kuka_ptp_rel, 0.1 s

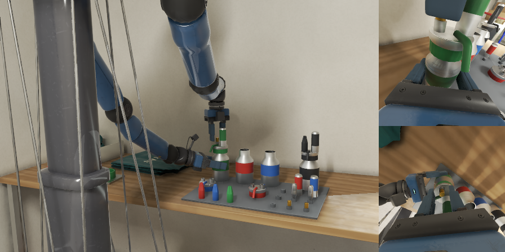R joints -20 48 43 0 -91 150, 658 -10 1024, 0 0 -100, 76 -65 0, 36. L joints -11 26 30 111 -38 53, 649 -29 916, 65 -71 -26, -74 -68 1, 71. Torso joints 830. Base. Camera -774 -730 1338, 85 51 -16, 51 -86 -3

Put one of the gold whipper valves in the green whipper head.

R: PTP_REL {A1 -0.39, A2 -0.58, A3 2.77, A4 -0.01, A5 -2.19, A6 0.38}
L: GRIP(60.0)
